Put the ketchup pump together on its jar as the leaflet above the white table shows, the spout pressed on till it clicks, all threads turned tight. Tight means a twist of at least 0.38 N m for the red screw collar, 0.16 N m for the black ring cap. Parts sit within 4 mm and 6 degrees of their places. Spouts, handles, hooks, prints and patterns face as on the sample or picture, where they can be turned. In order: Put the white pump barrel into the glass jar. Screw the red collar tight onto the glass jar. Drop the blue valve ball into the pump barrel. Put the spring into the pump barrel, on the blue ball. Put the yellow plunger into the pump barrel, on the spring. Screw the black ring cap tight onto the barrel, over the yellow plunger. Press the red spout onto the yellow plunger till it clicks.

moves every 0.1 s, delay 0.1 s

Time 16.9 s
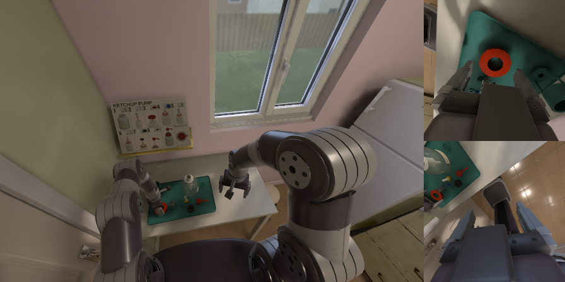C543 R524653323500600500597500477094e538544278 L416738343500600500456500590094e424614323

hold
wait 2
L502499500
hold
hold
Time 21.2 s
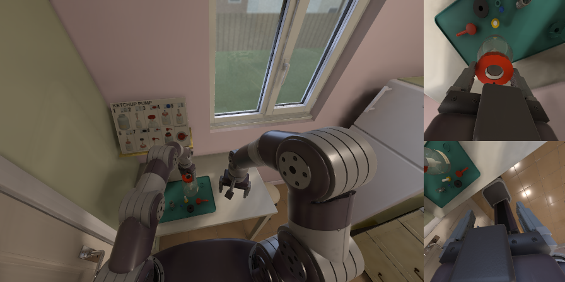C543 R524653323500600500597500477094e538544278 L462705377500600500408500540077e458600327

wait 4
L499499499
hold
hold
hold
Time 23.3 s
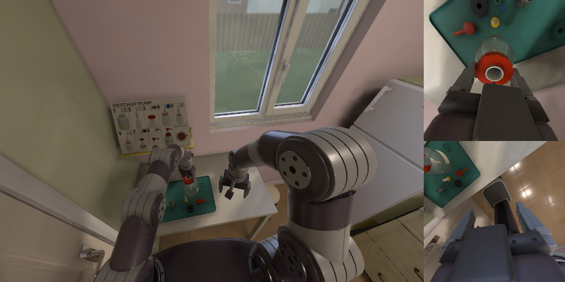C543 R524653323500600500597500477094e538544278 L462709378500600500409499540077e458603327

L500504499
L499503499500500500500
L500499499
hold
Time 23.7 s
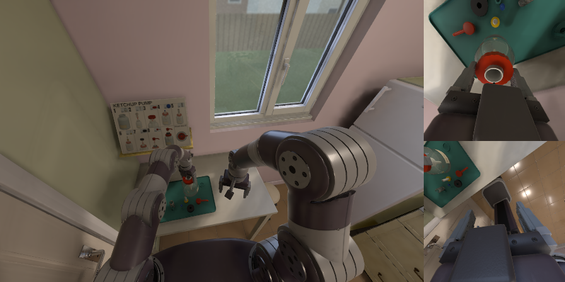C543 R524654323500600500597500477094e538544279 L462710378500600500409500540077e457605328

hold
hold
hold
hold
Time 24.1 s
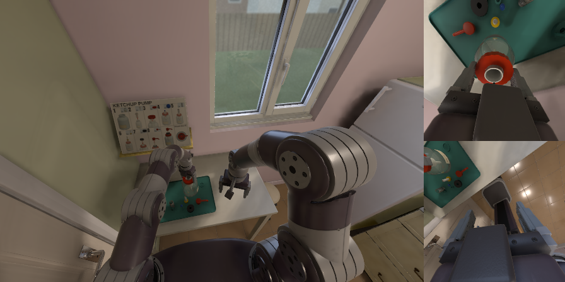C543 R524653323500600500597500477094e538544278 L462710378500600500409500540077e458604328

L500499499500512500500
L500500498500526500500
L500501498500540501500
L500501498500549500500
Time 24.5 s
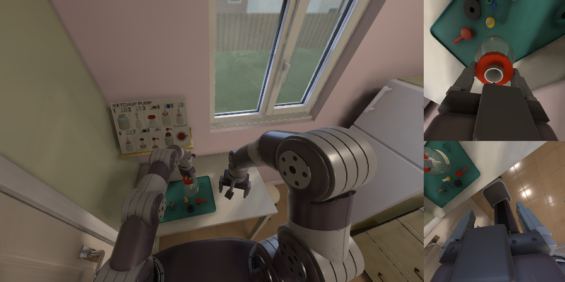C543 R524653323500600500597500477094e538544278 L462710378500600500422500562077e457604328

L500502497500553500500
L499502497500554500500
L499503497500554500500
L499503497500555500500
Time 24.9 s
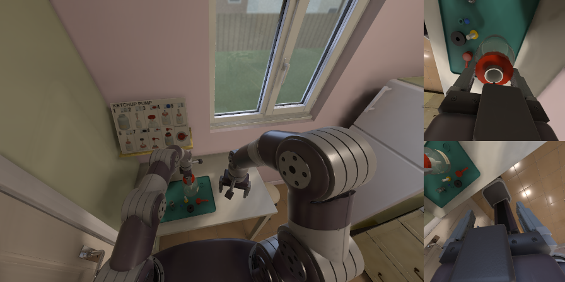C543 R524654323500600500597500477094e538544279 L462710377500600500499500600077e458605328

L498504498500555500500
L498504498499554500500
L498504498499554499500
L498504498499555499500
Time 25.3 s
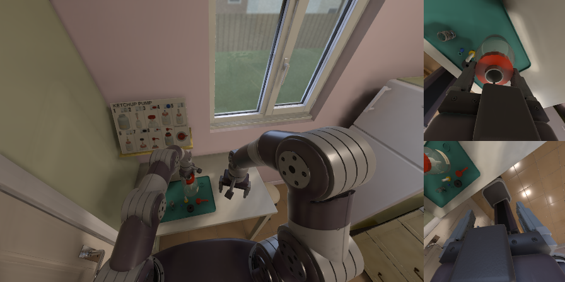C543 R524654323500600500597500477094e538544279 L461710378500600500572500570077e457605328

L498504498499555499500
L498504498499555500500
L498504499499554500500
L498504499499554499500
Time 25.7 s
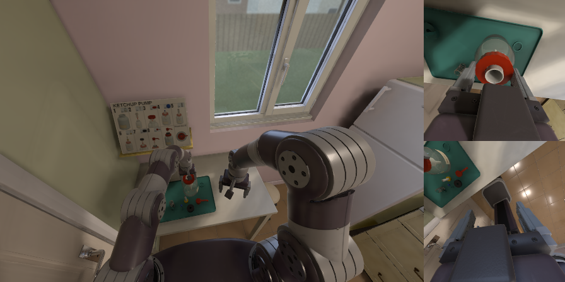C543 R524653323500600500597500477094e538544279 L461711378499600501600501496077e457605328

L498505499499554499500
L499505499499555500500
L499505499499555500500
L499505499499555500500
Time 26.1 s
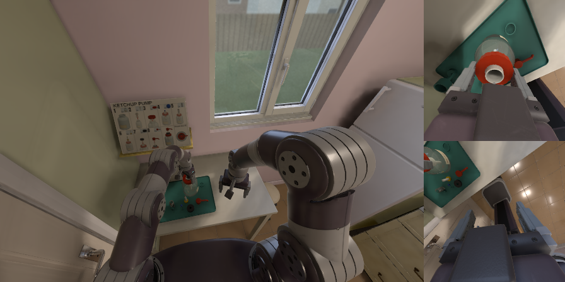C543 R524653323500600500597500477094e538544279 L461711378500600501566501425077e457605328

L499504499499554500500
L499504500498555500500
L500503500498555500500
L500503499499554500500
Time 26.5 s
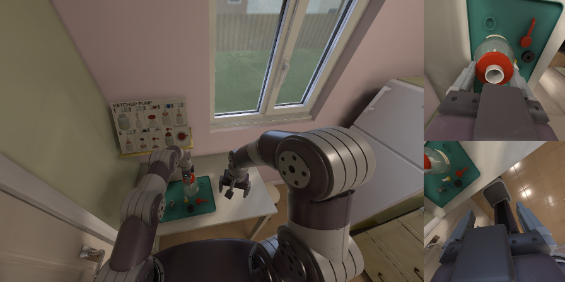C543 R524653323500600500597500477094e538544279 L461711378500600501502501400077e457605328

L500503498499555500500
L501502498499554500500
L501501498499554500500
L501501498499553500500
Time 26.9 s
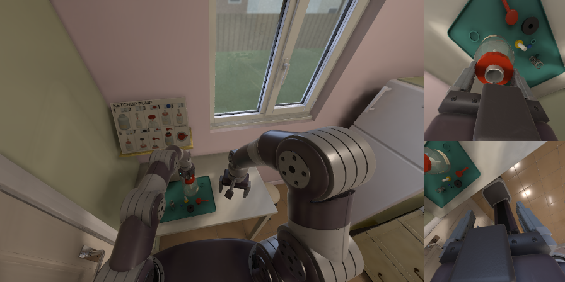C543 R524653323500600500597500477094e538544279 L461711378500600501422501437077e457606328

L501500498499545500500
L501500498499533500512
L501500498499518500500
L500499498500506500500
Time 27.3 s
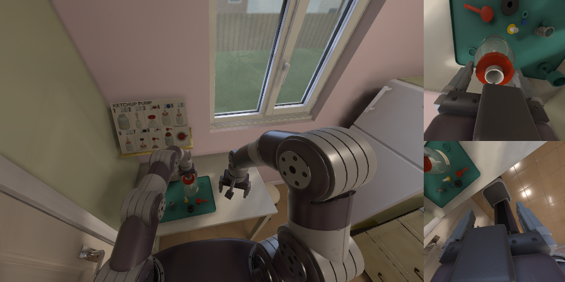C543 R524653323500600500597500477094e538544278 L461711378500600500402500481089e457606327

hold
L500499499500498500500
L500499499500488500500
L500499499500476501500
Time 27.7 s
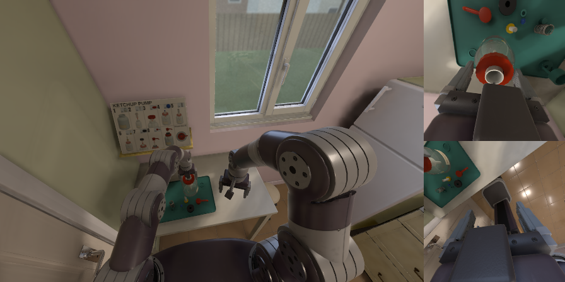C543 R524653323500600500597500477094e538544278 L461711378500600500403500477089e457606327

L500499499500462501500
L500500499500453500500
L500499499500449500500
L500499499500448501500
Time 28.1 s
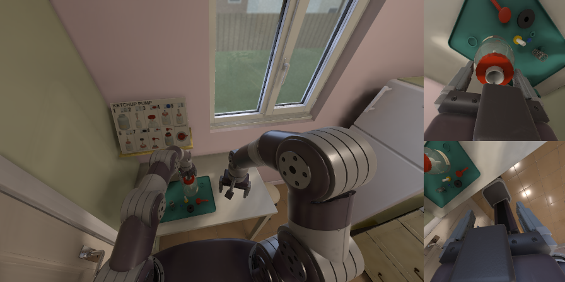C543 R524653323500600500597500477094e538544278 L461711378500600500436500423089e457606327

L500499499500448501500
L500500498500448500500
L499500499500449500500
L499499499500448501500
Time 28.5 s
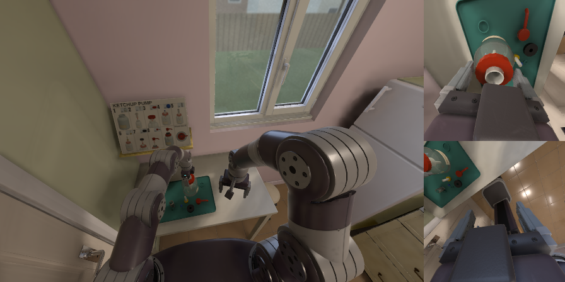C543 R524653323500600500597500477094e538544278 L461711378500600500508500400089e457606327

L500499499500448501500
L501499498500448501500
L500500498500448500500
L500499499500449500500
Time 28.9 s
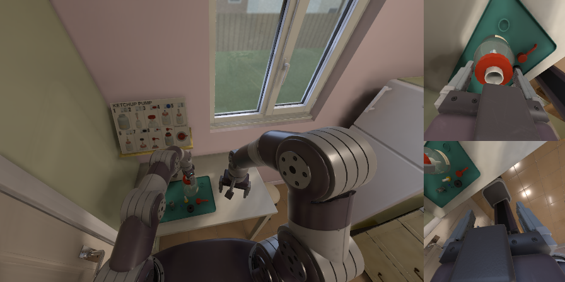C543 R524653323500600500597500477094e538544278 L461711377500600500575500434089e457606327

L500499499500448501500
L500499499500449501500
L500500499501449500500
L500500499501448500500
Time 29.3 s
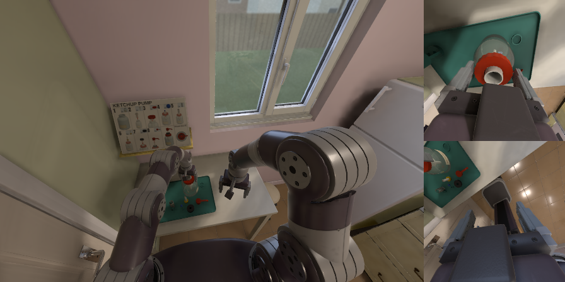C543 R524653323500600500597500477094e538544278 L461711378500600500600500504089e457606327

L500499498500448500500
L500499499500448500500
L499499499500449501500
L499500498500450501500
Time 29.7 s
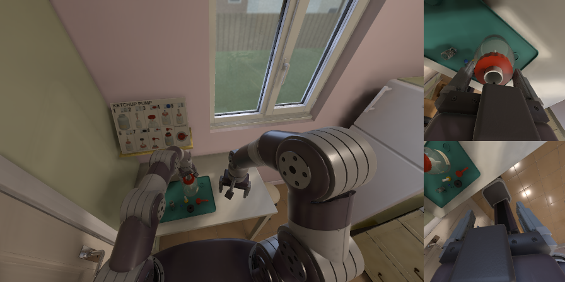C543 R524653323500600500597500477094e538544278 L461711377500600500568500573089e457606327

L500500498500458500500
Re500501501 L500499499500469500500e500498503
L500499499500483500500
L500499499500494500500
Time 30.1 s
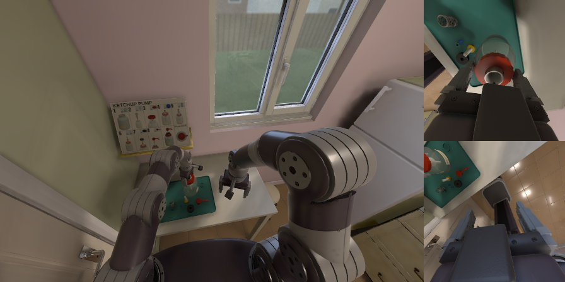C543 R524654323500600500597500477094e538544278 L461712377500600500528501596089e457606328

hold
L500499499501500500460
L500499499501501500460
L500499499500501500460
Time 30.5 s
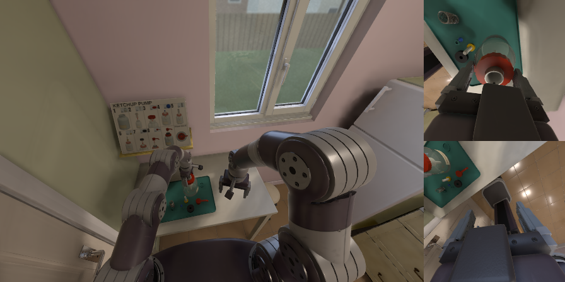C543 R524654323500600500597500477094e538544278 L461712377500600500527500596077e457606328

L500499499500500500490
L500499499500500500490
L500499499500500500490
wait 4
L500500499500506500500
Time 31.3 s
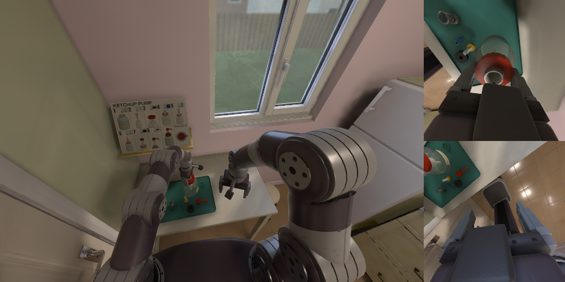C543 R524654323500600500597500477094e538544278 L461712377500600500527500596077e457606328

L500503499500515500500
L500506499500529500500
L500509499500544499500
L499512499500554499500
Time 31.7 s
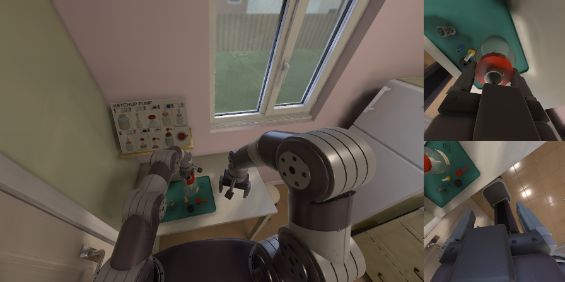C543 R524654323500600500597500477094e538544280 L461712378500600500563500578077e457607329

L499514499500556499500
L499515499500557499500
L499516499499556499500
L499516499499557499500
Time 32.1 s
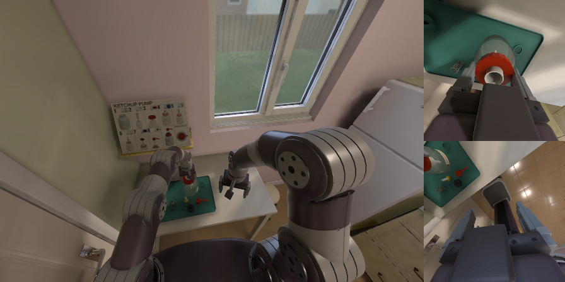C543 R524654324500600500597500477094e538544281 L461712379499600501600501506077e457607330

L499516499499556499500
L499516499499557499500
L499516499499556499500
L499516499499557499500
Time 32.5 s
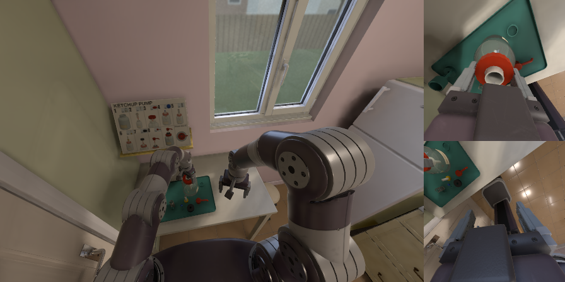C543 R524654324500600500597500477094e538544280 L461712379499600501572501431077e457607330

L499517500498557499500
L499516500498556499500
L499516500499557500500
L500516500499557500500
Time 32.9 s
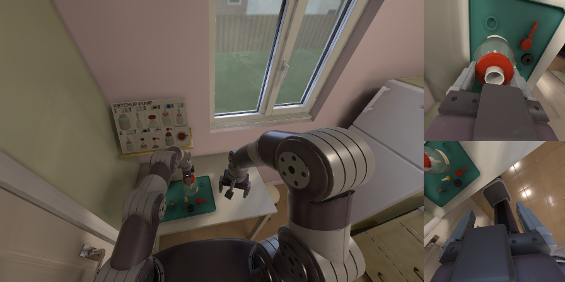C543 R524653324500600500597500477094e538544281 L461712380500600501508501400077e457608330

L500516500499557500500
L500517500499550500500
L500516500499537500500
L500516499499525500500
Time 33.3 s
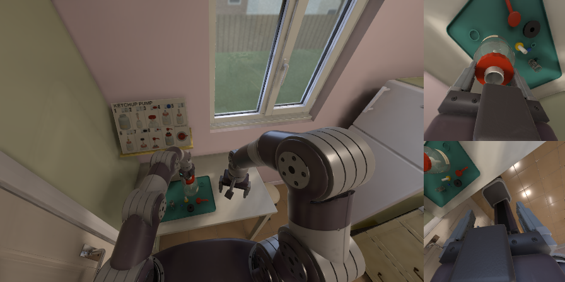C543 R524653324500600500597500477094e538544281 L461713380500600501433501426077e457608330

L500516500499519500500
L500516499499515500500
L500516499499513500500
L500517499499513500500
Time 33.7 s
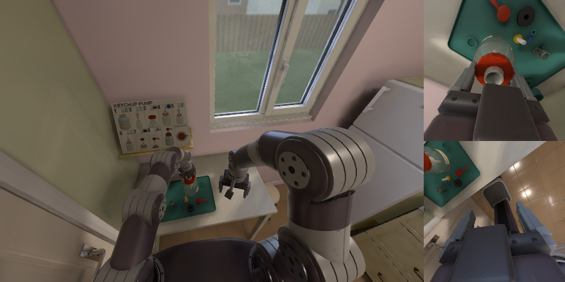C543 R524653324500600500597500477094e538544281 L461713380500600501417501444077e457608330

L500517499499513500500
L500516499499514500500
L500516499499514500500
L500517499499513500500
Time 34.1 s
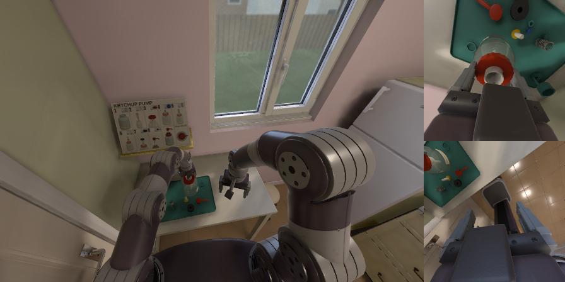C543 R524653324500600500597500477094e538544280 L461713380500600501408501460077e457608330

L500517498499513500500
L500517498499512500500
L500517497499510500500
L499501501500498500500
